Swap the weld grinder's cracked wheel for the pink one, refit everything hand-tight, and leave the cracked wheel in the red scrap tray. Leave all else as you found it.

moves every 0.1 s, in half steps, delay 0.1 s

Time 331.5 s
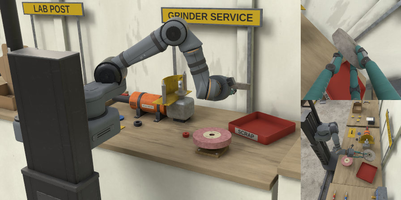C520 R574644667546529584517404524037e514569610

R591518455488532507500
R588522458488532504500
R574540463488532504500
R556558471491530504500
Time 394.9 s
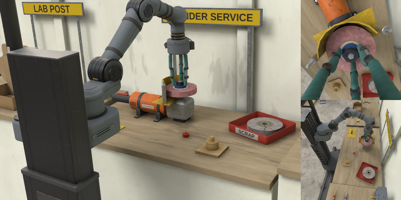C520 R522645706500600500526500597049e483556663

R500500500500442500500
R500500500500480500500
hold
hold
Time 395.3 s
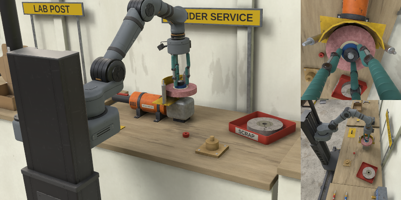C520 R522645705500600500472500596049e484555662

R500500500500500500480
hold
hold
hold
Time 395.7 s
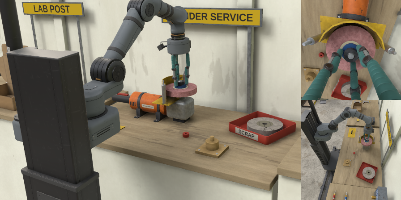C520 R522645705500600500472500596040e484555662

hold
hold
hold
hold
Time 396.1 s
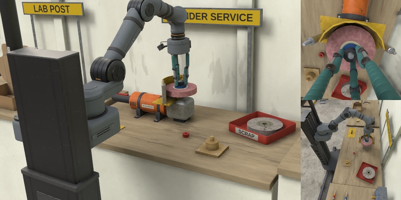C520 R522645705500600500472500596037e484555662

R500500500500522500500
R500500500501562502500
R500500500501590502500
R500500500501600502500
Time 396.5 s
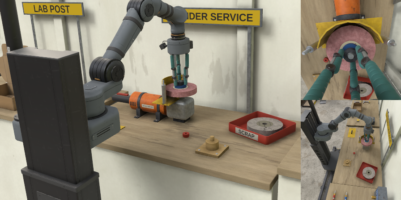C520 R522645705500600500502500600037e484556663

R500500500501602502500
R500500500501600502500
R500500500501600502500
R500500500501600502500
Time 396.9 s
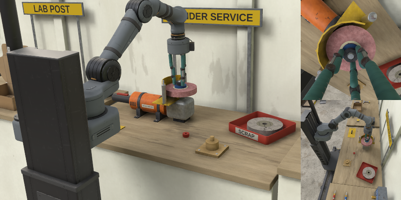C520 R522645705500600500562500578037e483557664

R500500500501600502500
R500500500503600500500
R500500500503588500500
R500500500501568502500
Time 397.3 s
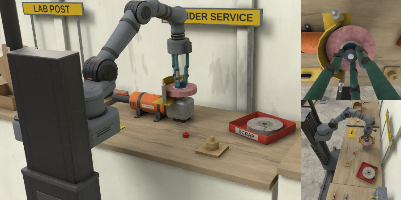C520 R522645706500600500600500507037e481558665

R500500500501554502500
R500500500500548500500
R500500500500538500500
hold
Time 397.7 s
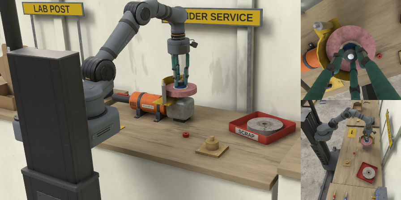C520 R522645706500600500596500473037e481559665

hold
hold
R500500500502518499500
R500500500502528499500
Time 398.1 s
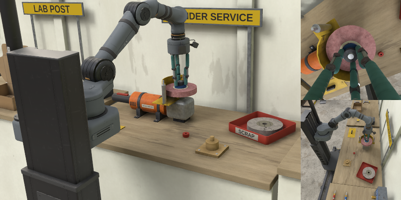C520 R522645706500600500594500465037e480559665

R500500500500522500500
hold
hold
R501500502501508502518
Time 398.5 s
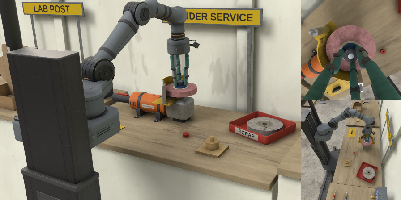C520 R522645705500600500590500456038e480559665

hold
hold
R500500500500506500500
hold
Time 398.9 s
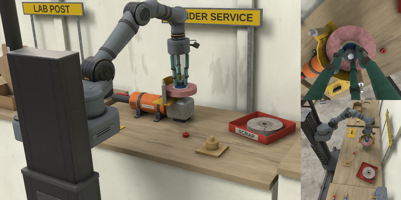C520 R522645705500600500589500455038e480559665

hold
hold
hold
R500494500500500500500
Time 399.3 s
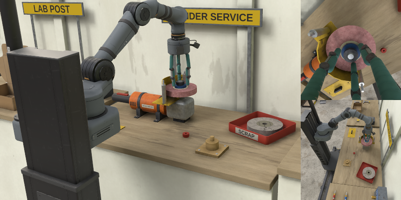C520 R522645705500600500588500453056e480559665

R500466500500496500500
R496438501500492500500
R470432497500480500500
R440444492500470500500
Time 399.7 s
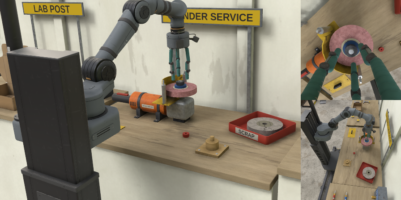C520 R522639706500600500590500456056e480557664

R410466492500466500500
R394488491500468500500
R387500488497470500500e410466482
R389502487497470500500e414472481
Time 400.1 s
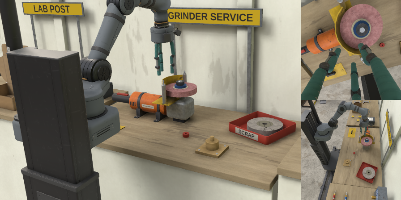C520 R504631704500600501597500478056e465547659

R390500489498470501500e419474477
R390500489498470501500
R389500487498468501500
R389500487498470501500
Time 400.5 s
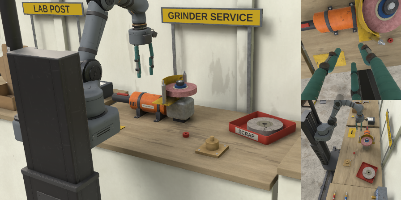C520 R480631701501600501600499500056e447541654

R387500488498470501500
R389500490498470501500
R390502489498468501500
R390508489498468501500
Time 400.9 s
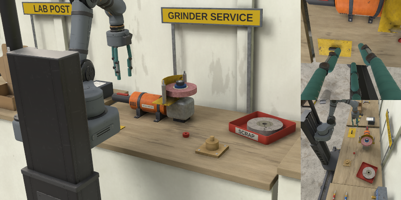C520 R453631699500600500597499526056e432537648

R396520490498466501500
R404536491498464501500
R420558492500462500500
R439576495501462502500
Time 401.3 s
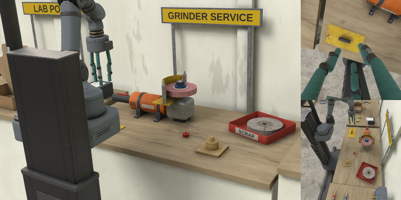C520 R432637697501600500586499551056e421536645

R460592497501464502500
R479604498501466502500
R493610500500468500500
R501608502500470500500
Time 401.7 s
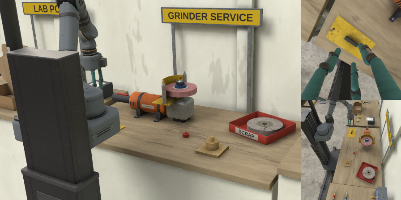C520 R424657696500600500570500572056e417540653

R503594500501474502500
R503574500503480500500
R503540500503490500500
hold
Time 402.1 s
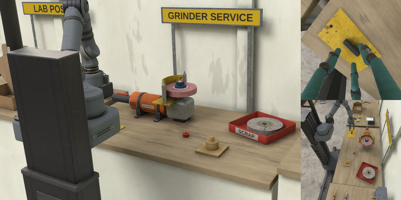C520 R424675696500600500557500582056e419549667

hold
hold
hold
R500526500
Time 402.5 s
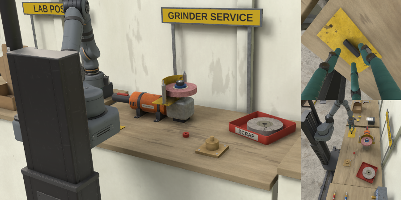C520 R424676696500600500556500583056e420550668

R499548498
R499554498
R500546500
R500526500
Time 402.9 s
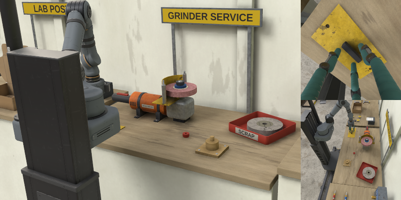C520 R424685695500600500556500583056e421555674

R500508500
hold
hold
R500500500500500500460
R500500500500500500460
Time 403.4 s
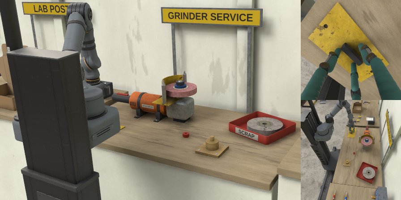C520 R424688695500600500556500583056e421558676

R500500500500500500460
hold
hold
hold
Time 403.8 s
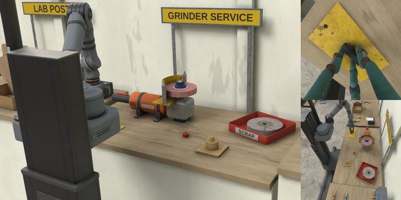C520 R424688695500600500556500583032e421558676

hold
hold
hold
hold
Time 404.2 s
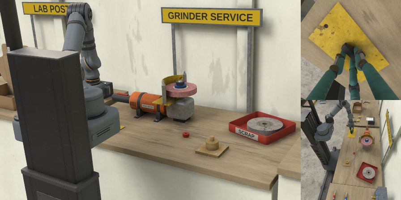C520 R424688695500600500556500583026e421558676

R500484500500498500500
R500454500500496500500
R500424500500488500500
R500402497500476500500
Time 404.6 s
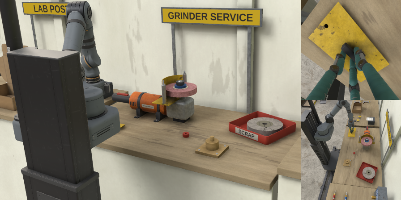C520 R424683696500600500555500584025e421554673

R500394500500470500500
R500392500500470500500
R500394500499470498500
R503394500500468500500
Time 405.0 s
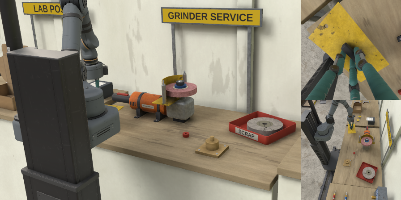C520 R424662695500600500537500593025e419542658

R511396502500466500500
R522402503500464500500
R536414506498464501500
R551428509498464501500
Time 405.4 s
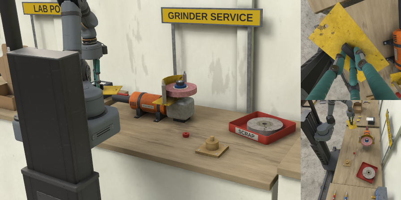C520 R426640695500600501513499599025e421536644

R571446512500464500500
R588462515500464500500
R598478515500466500500
R603490516500468497500
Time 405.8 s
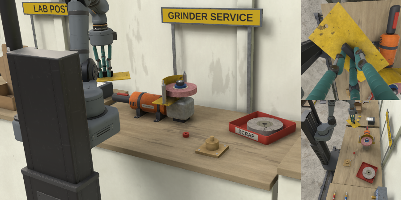C520 R438628697500600500489500599025e429535643

R603496516500468497500
R603498516502468499500
R606498516502468499500
R605498515502470499500
